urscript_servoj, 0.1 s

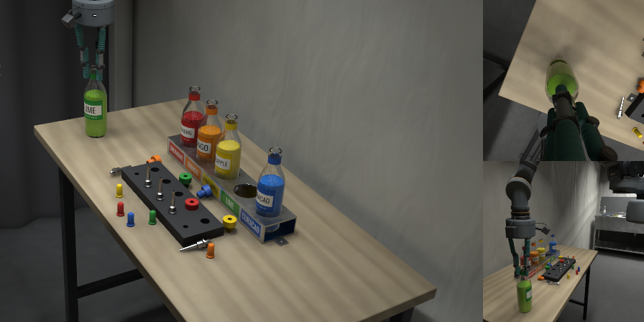R joints -39 1 59 97 -7 27 -39, 491 341 175, 0 1 -100, 94 -34 0, 26. Torso joints 933. Camera -137 -1221 883, 51 71 -49, 84 -54 9
servoj([-0.6771, 0.0117, 1.0257, 1.6989, -0.1164, 0.4747, -0.6848])
rq_move(204)
set_torso([0.933])

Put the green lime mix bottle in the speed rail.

servoj([-0.6709, 0.0120, 0.9966, 1.7226, -0.1161, 0.4809, -0.6943])
rq_move(224)
